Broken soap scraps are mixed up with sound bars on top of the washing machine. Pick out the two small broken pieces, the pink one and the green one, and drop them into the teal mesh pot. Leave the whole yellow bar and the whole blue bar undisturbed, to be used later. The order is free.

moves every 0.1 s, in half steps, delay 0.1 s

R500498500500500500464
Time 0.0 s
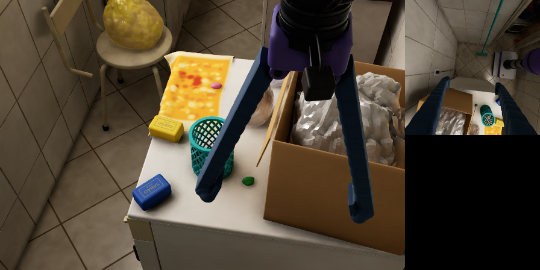C550 R525648342500600500402500519190e420516332

R494504511500510500500
R483512531502524498460
R472520551502534498460
R462526565502536498460
R461532573502536498460
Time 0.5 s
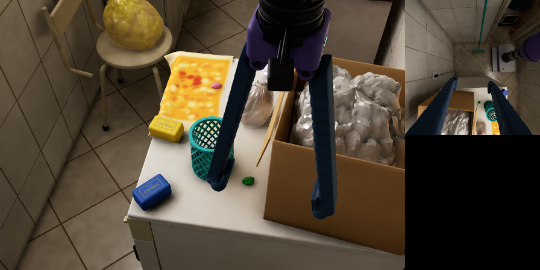C550 R520652352502600500408501540109e416513336

R459532573504536497460
R459532573504534499460
R461532573504534499462
R466532576504536499500
R466532578506536499500
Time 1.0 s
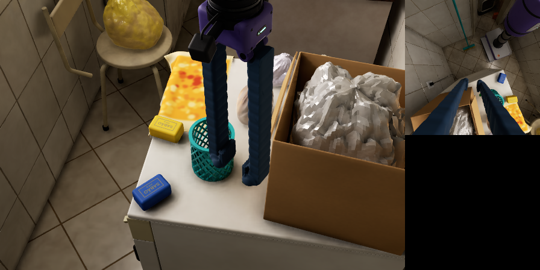C550 R509662373504600500427503569035e410511345

R472534577506536497500
R480534578504536497500
R489532583504536499500
R501532585506536499500
R517530580506534497500
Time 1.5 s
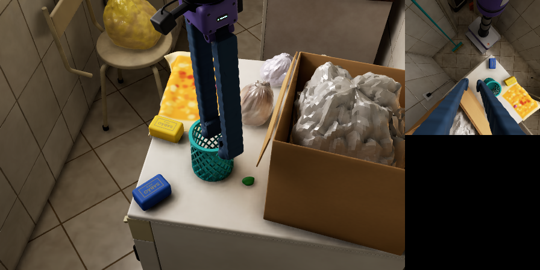C550 R505672395506600500455503589035e411514356

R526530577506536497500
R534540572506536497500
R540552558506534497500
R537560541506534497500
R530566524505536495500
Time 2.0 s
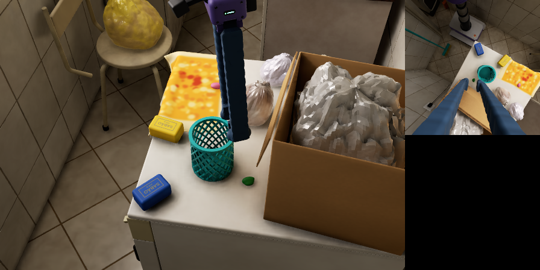C550 R514685413508600499488502599035e423525368

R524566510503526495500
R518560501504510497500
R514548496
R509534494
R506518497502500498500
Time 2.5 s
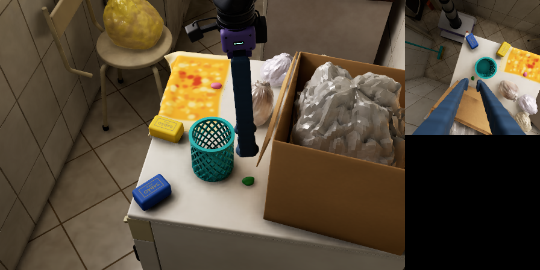C550 R518701414509600500499500600035e431533372

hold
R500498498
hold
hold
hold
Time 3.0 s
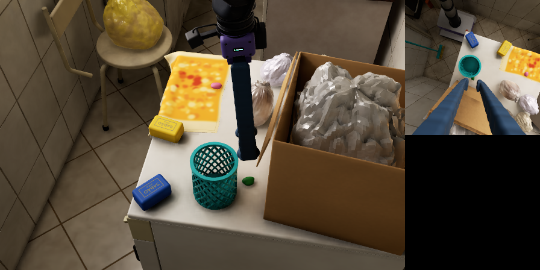C550 R519702414509600500499500600035e431533372

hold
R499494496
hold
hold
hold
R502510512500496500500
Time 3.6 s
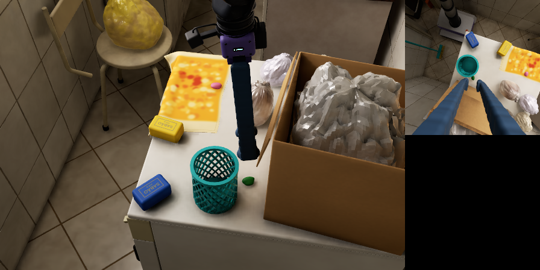C550 R519701414510600500499500600035e431533372

R505524521500494500500
R510540523
R509554517500498500500
R507570503
R507584491
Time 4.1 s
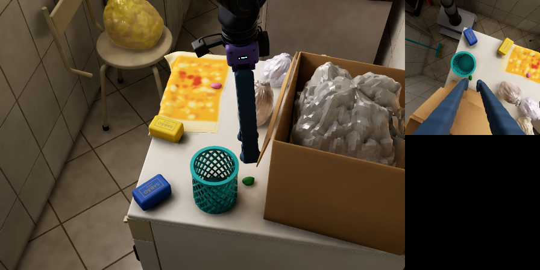C550 R521714418509600500496501600035e437541377

R507584483
R505574481
R501556484
R502538489
R501518494
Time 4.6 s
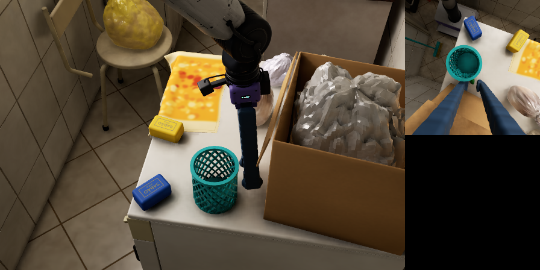C550 R522733414509600500496500600035e445550378

hold
R498496498
hold
R500498498
R502502498
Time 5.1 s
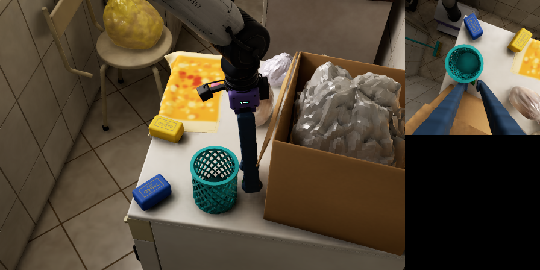C550 R522734414509600500496500600035e445551378

R502506498500500500497
R502508500
R500508500
R500508498
R500510498
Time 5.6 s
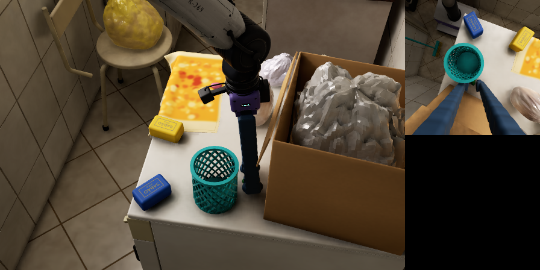C550 R522736414509600500496500600032e446552379

R500510498
R500508500
R502506500
R500496498
hold
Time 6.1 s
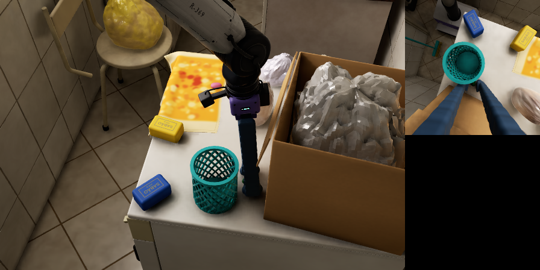C550 R522738414509600500496500600032e447553379

hold
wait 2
R500498500
hold
R502500500
R502502500500500500486
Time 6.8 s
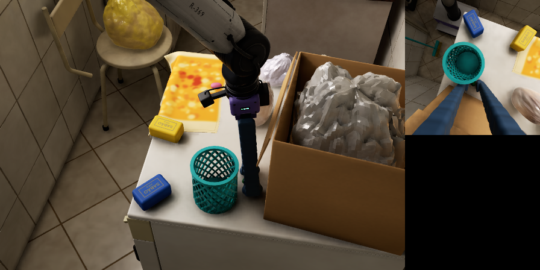C550 R522738414509600500496500600032e447554379

hold
hold
hold
hold
hold
R499492496
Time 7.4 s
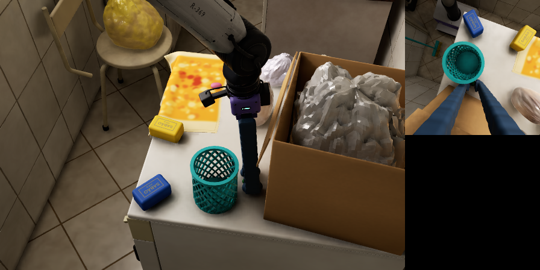C550 R522738414509600500496500600019e447554379

R497482496
R496462501
R495444507
R496426511
R494412515
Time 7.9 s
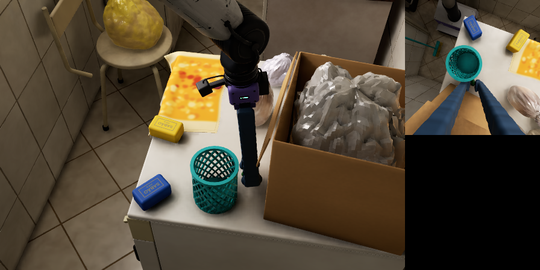C550 R522727416510600500496500600019e442547378

R492402513
R489402510
R486408502
R481416493
R469436481
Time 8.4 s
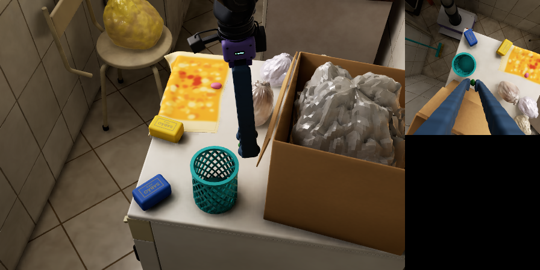C550 R518702417510599501496500600019e431534374

R456460468499500506500
R449484460499500508500
R446502456500500510500
R449516460500500510500
R460524468498500511500
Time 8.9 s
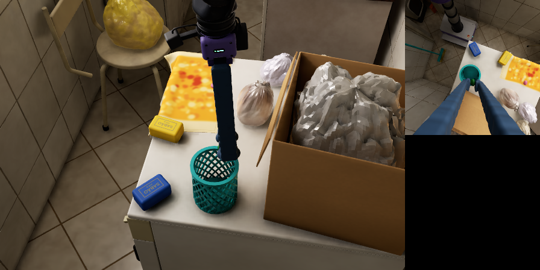C550 R505699407505600501496499600019e425526367

R476526479498500511500
R486522490
R493510495
hold
hold
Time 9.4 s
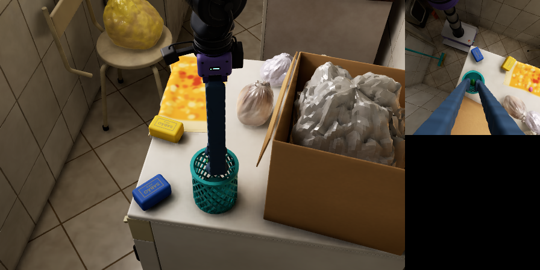C550 R501704405500600500496500600019e427528367

hold
R500498500500500500514
hold
R500498498
hold
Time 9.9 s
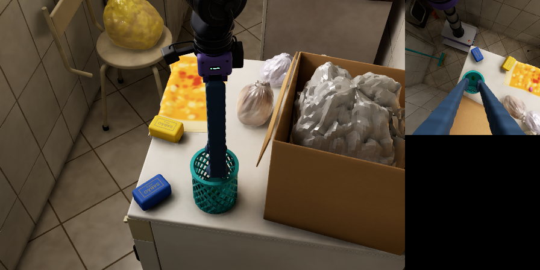C550 R501704405500600500496500600033e427528367

hold
hold
hold
hold
hold
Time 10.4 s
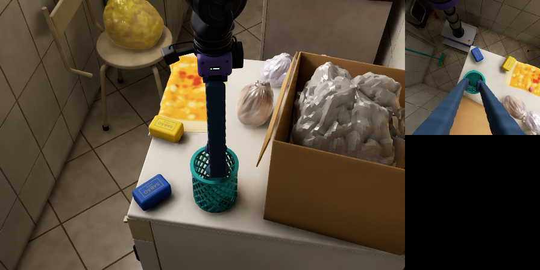C550 R501704405500600500496500600033e427528367

R500484522500484500512
R502470548500470500519
R500468575500466500500
R502474591500466500500
R502484601500464500500
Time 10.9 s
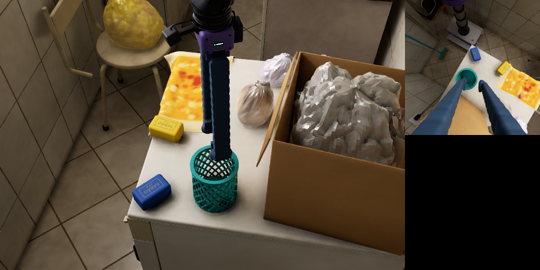C550 R502698420500600499472501596052e425530374

R500494603502464502500
R502498603502466500500
R504498603502466500500
R500498603504466499500
R502498603504466499500
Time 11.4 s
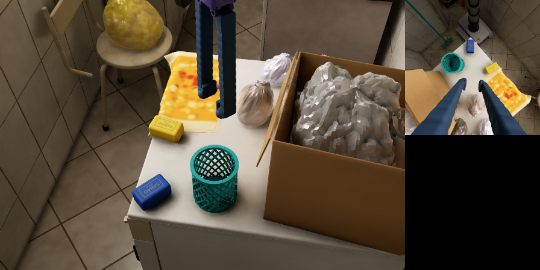C550 R502698449500600498442501581052e427541391

R502498603504466499500
R502498603504464499500
R502502603504464499500
R502508603504466499500
R502522599504466499500
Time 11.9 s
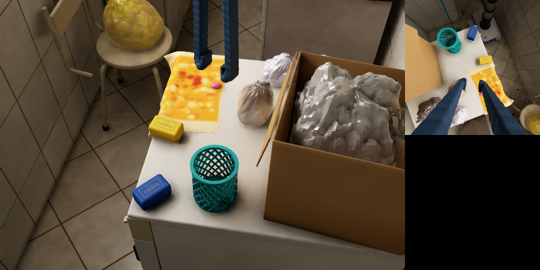C550 R503699477499600498418500558052e430557408

R501536595504466499500
R503554583504466499500
R503570568504464497500
R502586548504466497500
R501592530504468499500
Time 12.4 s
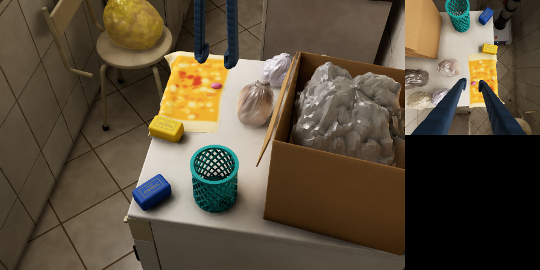C550 R503716498499600498404500528052e433582423

R502586512506480499500
R502572502
R500546498504500497500
R500530498
R502514500
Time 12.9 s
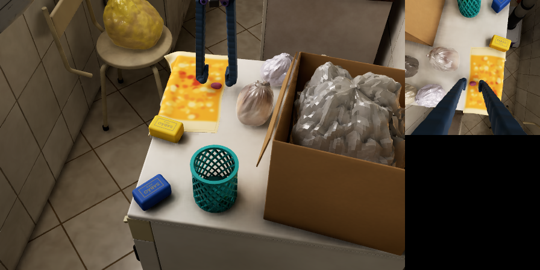C550 R503734500500600500402500519052e435590425

hold
hold
hold
R498500498500498500473
R496504499500496500500
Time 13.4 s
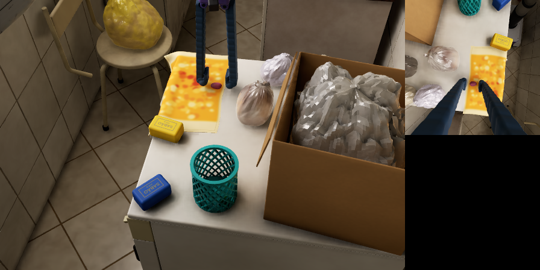C550 R503735500500600500402500519050e435590425

R498506500
R500506500
R500508498
R500506498500500500503
R500504498
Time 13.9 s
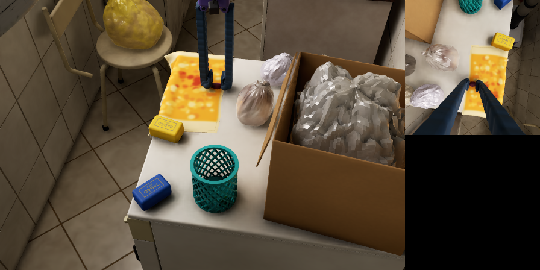C550 R503737500500600500402500518027e435592426

R500504498500500500504
R500504498
R500502498
R500504498
R500504498500500500497
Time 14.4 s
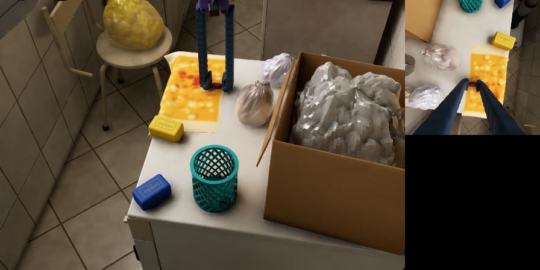C550 R503738500500600500402500518031e435593426

hold
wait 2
R497496496
R497484496
R500458498
R500430498
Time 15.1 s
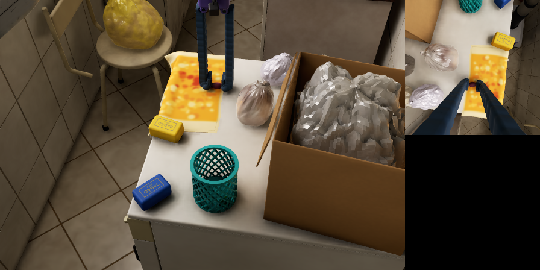C550 R503736500500600500402500518030e435590425

R499408494
R498396488
R500394474
R497402454
R497416434
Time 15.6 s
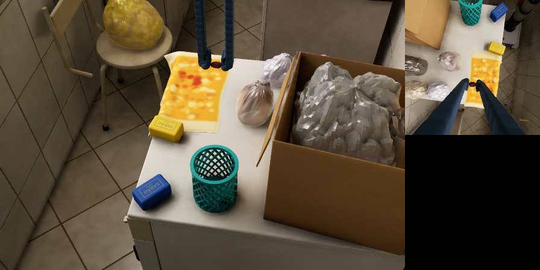C550 R503712496501600500402501518030e431572418

R497432415
R496452401
R495470395
R495484393
R497492393
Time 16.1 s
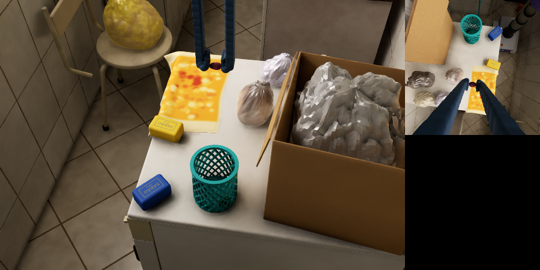C550 R502698472501600501402501518030e428549401

R497494391
R497496391
R496496389
R496496389
R495496391
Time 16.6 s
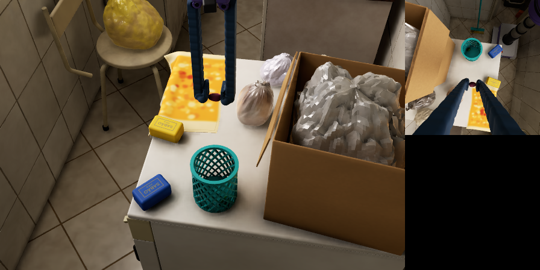C550 R501698442500600501402500518030e426535384

R495496393
R497498391
R497502391
R497508407
R498518427
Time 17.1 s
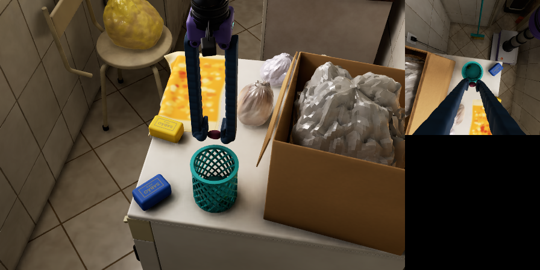C550 R500699413500600501402500518030e425527369

R497524456
R498526476
R498516490
hold
hold
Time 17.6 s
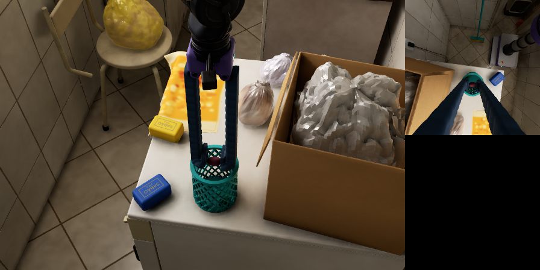C550 R500704404500600500402500518030e427528367

hold
hold
R500496500500500500515
hold
R500498498
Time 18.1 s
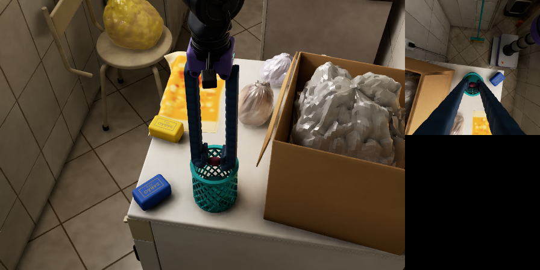C550 R500704405500600500402500518043e427528367

hold
hold
hold
hold
hold
